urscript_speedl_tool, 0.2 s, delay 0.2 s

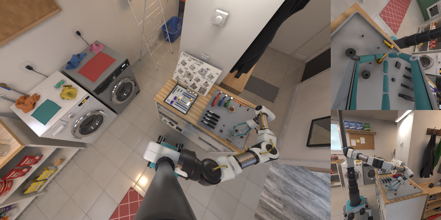R 613 1025 156, -59 71 -39, -77 -35 52, 19, tips 0 -16 199, 14 8 200, -13 7 199. Base. Camera 1063, -1 93 36, 100 1 0

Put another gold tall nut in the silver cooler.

speedl(in_tool([-0.016, -0.005, 0.018, 0.00, 0.00, 0.00]), a=5)
rq_move(239)
set_thumb([0.000, 0.019, -0.004])
set_index([-0.023, -0.015, -0.007])
set_middle([0.018, -0.009, -0.005])
set_base([0.000, 0.000, 0.00])
